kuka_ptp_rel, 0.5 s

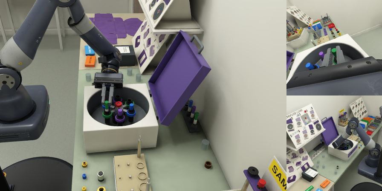R joints -18 46 98 -58 89 -32, 423 -82 160, -15 -93 -33, -99 16 0, 15. Torso joints 494. Base. Camera 400 -862 792, 16 78 -61, 99 -16 6

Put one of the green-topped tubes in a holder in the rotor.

PTP_REL {A1 0.06, A2 2.37, A3 -0.21, A4 -0.14, A5 -1.10, A6 1.78}
GRIP(29.7)
